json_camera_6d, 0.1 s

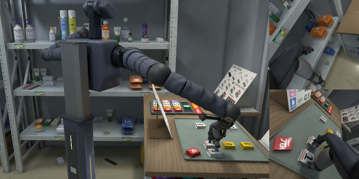R 362 249 1081, 0 96 27, 3 -27 96, 56, tips 15 11 124, 23 82 126, 6 82 125, -10 40 66, -21 39 60. L -287 -234 1819, 0 97 26, -58 21 -79, 96, tips 15 12 123, 21 -106 124, 4 -106 125, -12 -107 122, -28 -104 102. Base. Camera 571, 0 -97 -26
{"right": {"position": [0.362, 0.249, 1.081], "rotation": [-1.000, -0.006, 0.029, 0.029, -0.271, 0.962], "gripper": 0.056, "thumb": [0.015, 0.011, 0.124], "index": [0.023, 0.082, 0.126], "middle": [0.006, 0.082, 0.125], "ring": [-0.010, 0.040, 0.066], "little": [-0.021, 0.039, 0.060]}, "left": {"position": [-0.287, -0.234, 1.819], "rotation": [0.814, 0.147, -0.563, -0.581, 0.211, -0.786], "gripper": 0.096, "thumb": [0.015, 0.012, 0.123], "index": [0.021, -0.106, 0.124], "middle": [0.004, -0.106, 0.125], "ring": [-0.012, -0.107, 0.122], "little": [-0.028, -0.104, 0.102]}, "base": [0.000, 0.000, 0.000]}

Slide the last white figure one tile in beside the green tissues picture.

{"right": {"position": [0.362, 0.260, 1.071], "rotation": [-1.000, -0.004, 0.021, 0.021, -0.259, 0.966], "gripper": 0.056, "thumb": [0.014, 0.011, 0.124], "index": [0.023, 0.083, 0.126], "middle": [0.006, 0.083, 0.125], "ring": [-0.010, 0.040, 0.066], "little": [-0.021, 0.039, 0.060]}, "left": {"position": [-0.287, -0.234, 1.820], "rotation": [0.814, 0.147, -0.563, -0.581, 0.211, -0.786], "gripper": 0.096, "thumb": [0.015, 0.012, 0.123], "index": [0.021, -0.106, 0.124], "middle": [0.004, -0.106, 0.125], "ring": [-0.012, -0.107, 0.122], "little": [-0.028, -0.104, 0.102]}, "base": [0.000, 0.000, 0.001]}
